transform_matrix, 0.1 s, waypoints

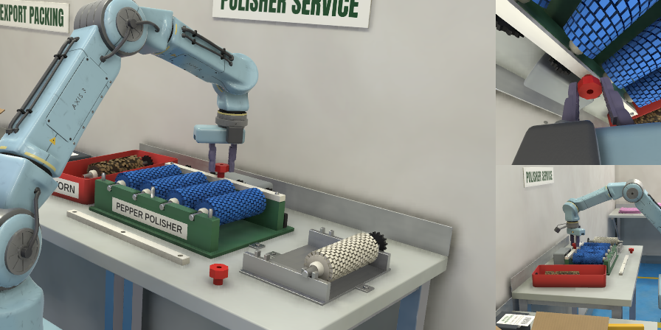R 636 64 99, 1 1 -100, -83 56 0, 30. Camera -361 -811 404, 75 62 -22, 65 -76 7
matrix: -0.560 -0.828 0.006 0.636 -0.828 0.560 0.009 0.064 -0.011 0.000 -1.000 0.099; gripper: 0.030

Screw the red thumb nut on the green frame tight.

matrix: -0.945 -0.327 0.010 0.628 -0.327 0.945 0.004 0.058 -0.011 0.000 -1.000 0.099; gripper: 0.001
